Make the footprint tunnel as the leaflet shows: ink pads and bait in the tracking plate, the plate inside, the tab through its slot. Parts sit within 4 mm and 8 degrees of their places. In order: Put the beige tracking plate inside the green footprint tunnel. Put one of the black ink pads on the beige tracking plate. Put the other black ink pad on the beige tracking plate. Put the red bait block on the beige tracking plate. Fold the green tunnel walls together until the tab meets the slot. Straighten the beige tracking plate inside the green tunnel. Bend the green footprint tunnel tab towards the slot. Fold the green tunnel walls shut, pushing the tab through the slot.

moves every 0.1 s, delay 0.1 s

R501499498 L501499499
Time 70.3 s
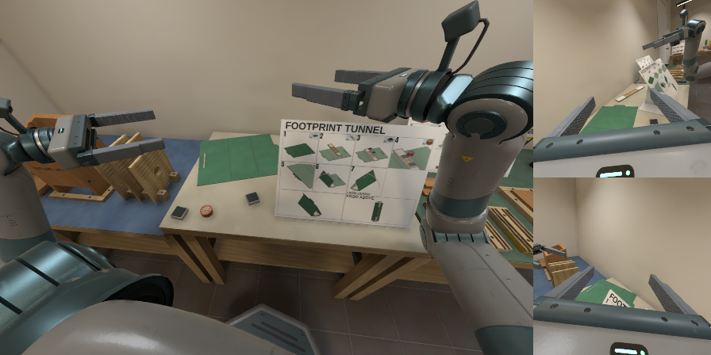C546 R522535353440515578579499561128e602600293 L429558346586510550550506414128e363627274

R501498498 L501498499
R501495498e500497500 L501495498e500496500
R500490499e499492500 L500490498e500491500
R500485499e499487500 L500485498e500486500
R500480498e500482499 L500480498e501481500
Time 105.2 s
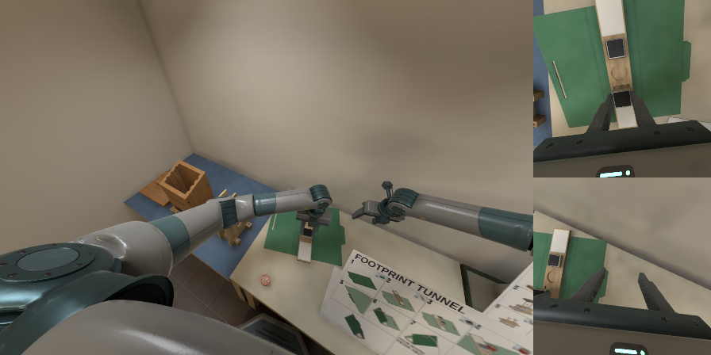C546 R603679353502594535597507475077e639575265 L541695344500600500597500476040e457628329

hold
hold
hold
L499505499
L498510499
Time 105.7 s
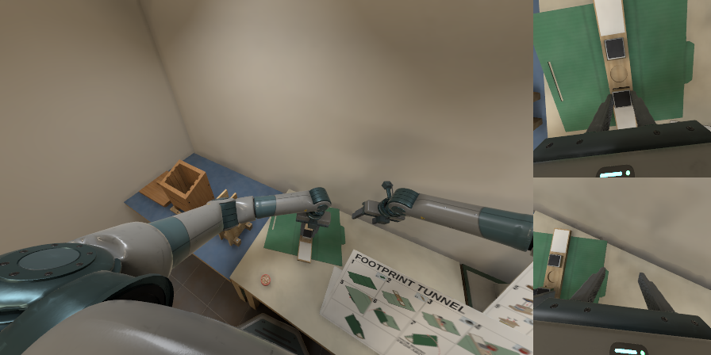C546 R603679353502594535597507475077e640575265 L542697344501600501597500476040e457629329

L498513499
L499511499
L499507499
hold
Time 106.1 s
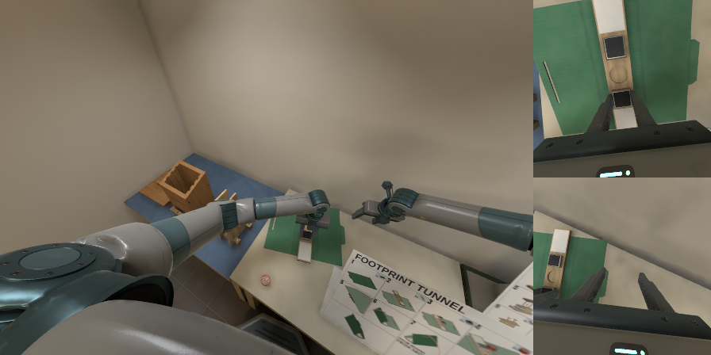C546 R603679353502594535597507475077e640575265 L542701344501600501597500476040e457630328

hold
hold
L499499499500500500536
hold
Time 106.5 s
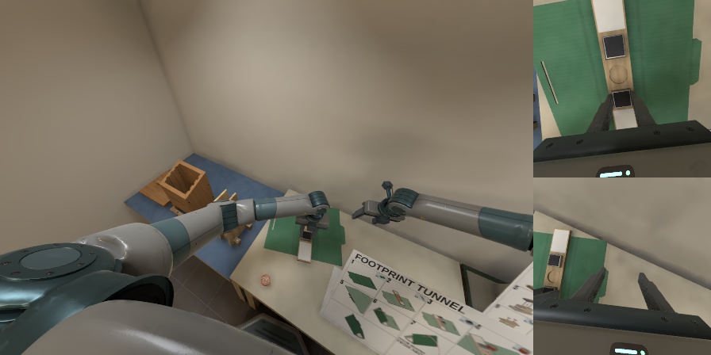C546 R603679353502594535597507475077e640575265 L542702344501600501597500476045e457630327

hold
L499499500
L499497500
L499485500
L497473497
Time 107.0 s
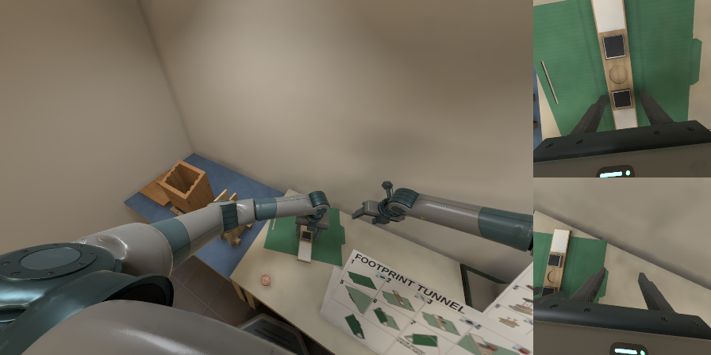C546 R603679353502594535597507475077e640575265 L542702344501600501597500476076e457630327

L489465489502499500500
L480467479503497500500e479496509
L469476468505496500500e469497508
L461486460506494500500e463495510
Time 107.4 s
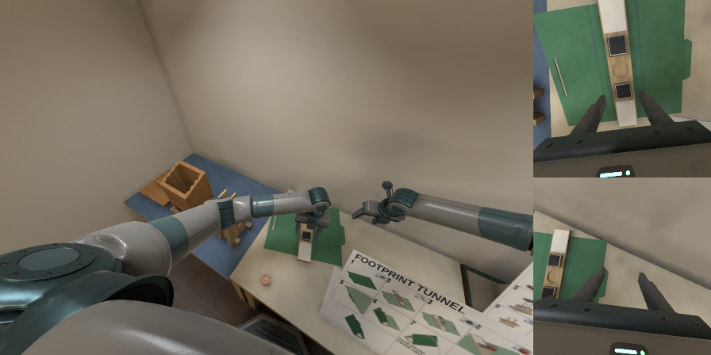C546 R603679353502594535597507475077e640575265 L538691340501600504598500478076e451628331

L456493454507494500500e462493509
L455496452507493499500e465493508
L455496451507493499500e471489510
L455497451506493500500e478485513
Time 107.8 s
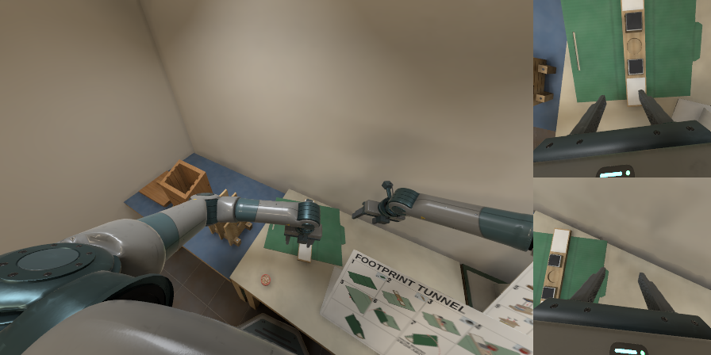C546 R604678353502594535597507475077e640575265 L526688328502599512599500484076e441627333

L455496451506493500500e487480516
L454497452506493500500e495480515
L454497452506493500500e503482514
L455497453506493500500e512484512
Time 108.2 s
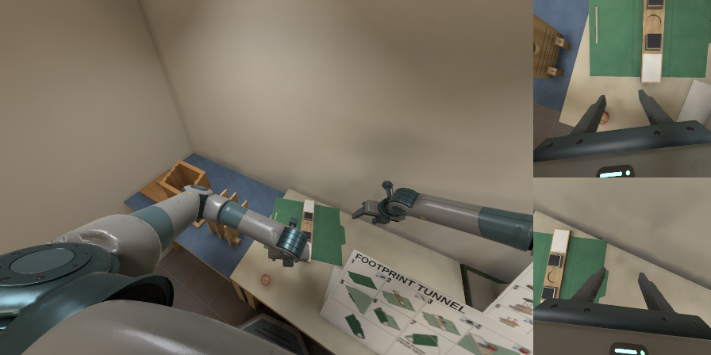C546 R604679353502594535597507475077e640575265 L509687309502598522600500494076e435620338

L459496457506494500500e519488509
L466497464505495501500e517496503
L477498477503497501500e511501499
L488499488e505502499
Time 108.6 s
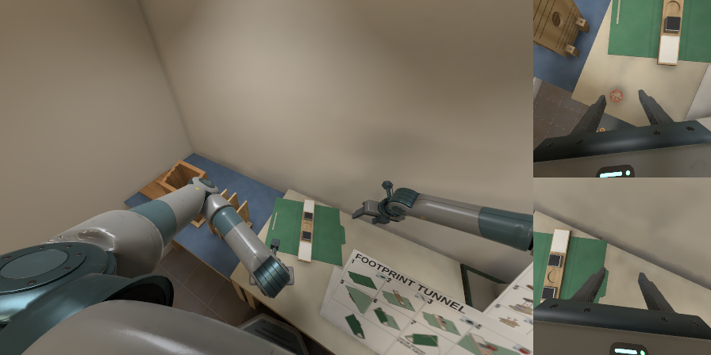C546 R604679353502594535597507475077e640575265 L497686297501596528600499500076e439618340

Le502500500
hold
hold
L498511502500499500497
